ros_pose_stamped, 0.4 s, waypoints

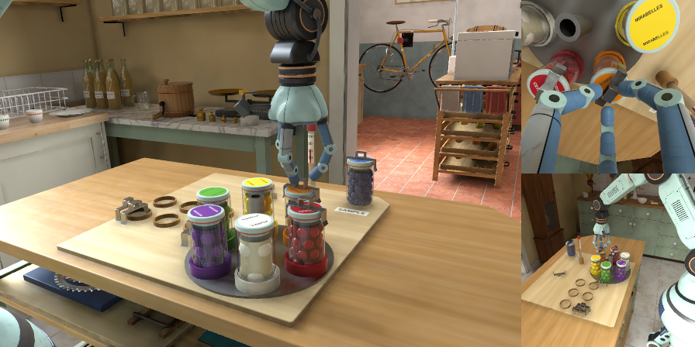R 490 -193 145, 1 0 -100, 100 0 1, 25, tips 0 -17 147, 20 10 146, -21 11 146. Base. Camera -143 -511 366, 81 51 -30, 52 -85 -4
pose: {position: {x: 0.4900, y: -0.1928, z: 0.1447}, orientation: {x: 0.707, y: 0.708, z: 0.002, w: 0.003}}
gripper: {position: 0.0255}
thumb: {thumb_x: 0.0000, thumb_y: -0.0165, thumb_z: 0.1465}
index: {index_x: 0.0197, index_y: 0.0103, index_z: 0.1457}
middle: {middle_x: -0.0206, middle_y: 0.0111, middle_z: 0.1463}
base: {forward: 0.0000, left: 0.0000, turn_left: 0.000}

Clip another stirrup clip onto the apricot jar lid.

pose: {position: {x: 0.4907, y: -0.1923, z: 0.1562}, orientation: {x: 0.707, y: 0.708, z: 0.002, w: 0.003}}
gripper: {position: 0.0252}
thumb: {thumb_x: 0.0000, thumb_y: -0.0094, thumb_z: 0.1467}
index: {index_x: 0.0217, index_y: 0.0124, index_z: 0.1464}
middle: {middle_x: -0.0219, middle_y: 0.0130, middle_z: 0.1470}
